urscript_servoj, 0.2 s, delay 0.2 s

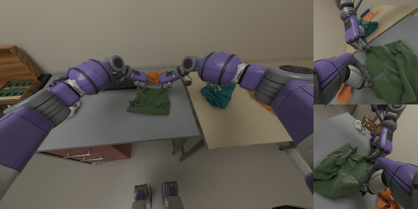R joints 93 36 -90 74 103 -42 -49, 576 -93 874, 11 0 -99, 28 96 3, 0, tips 16 40 125, 24 51 125, 8 50 126, -10 43 56. L joints 83 23 -67 63 87 -56 -52, 599 44 873, 11 1 -99, -23 97 -2, 0, tips 16 -39 125, 24 -52 125, 9 -52 126, -10 -43 56. Torso joints 464. Base. Head -5 55. Camera 143 -6 1341, 57 -5 -82, -9 -100 0
servoj([1.6271, 0.6276, -1.5726, 1.2962, 1.7921, -0.7314, -0.8625]) # right
rq_move(255) # right
set_thumb([0.016, 0.040, 0.125]) # right
set_index([0.024, 0.051, 0.125]) # right
set_middle([0.008, 0.050, 0.126]) # right
set_ring([-0.010, 0.043, 0.056]) # right
servoj([1.4478, 0.4082, -1.1753, 1.1001, 1.5144, -0.9714, -0.9131]) # left
rq_move(255) # left
set_thumb([0.016, -0.039, 0.125]) # left
set_index([0.024, -0.052, 0.125]) # left
set_middle([0.009, -0.052, 0.126]) # left
set_ring([-0.010, -0.043, 0.056]) # left
set_torso([0.464])
set_base([0.000, 0.000, 0.0000])
set_head([-0.0859, 0.9583])

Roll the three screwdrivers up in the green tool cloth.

servoj([1.7031, 0.7556, -1.6601, 1.5907, 1.6046, -0.6179, -0.6220]) # right
set_thumb([0.018, 0.068, 0.111]) # right
set_index([0.021, 0.040, 0.120]) # right
set_middle([0.004, 0.035, 0.117]) # right
set_ring([-0.010, 0.043, 0.055]) # right
servoj([1.4204, 0.5703, -1.1872, 1.4437, 1.3936, -0.9180, -0.7169]) # left
set_thumb([0.018, -0.069, 0.112]) # left
set_index([0.021, -0.040, 0.120]) # left
set_middle([0.004, -0.037, 0.118]) # left
set_ring([-0.010, -0.042, 0.056]) # left
